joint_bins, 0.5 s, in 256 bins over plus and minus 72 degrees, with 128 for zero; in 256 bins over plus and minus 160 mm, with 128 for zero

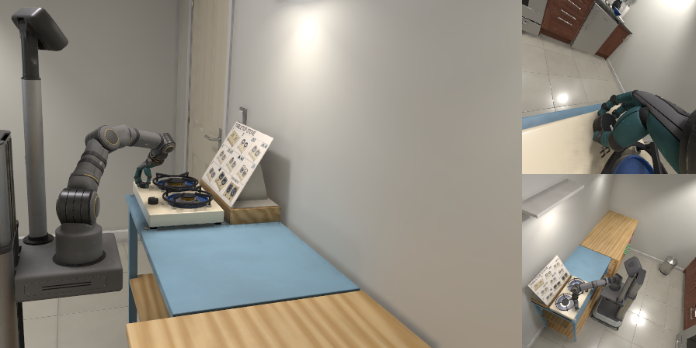R joints -74 48 -41 66 69 78 -96, 314 473 75, 0 1 -100, -54 84 0, 24, tips 14 20 104, 28 53 104, 4 60 105. Torso joints 488. Base. Camera 44 -1400 605, 37 90 -24, 93 -37 7

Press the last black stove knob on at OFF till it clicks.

129 127 128 126 127 130 130 31 128 128 128 128 128 129 128 128 128 128 128 128 128
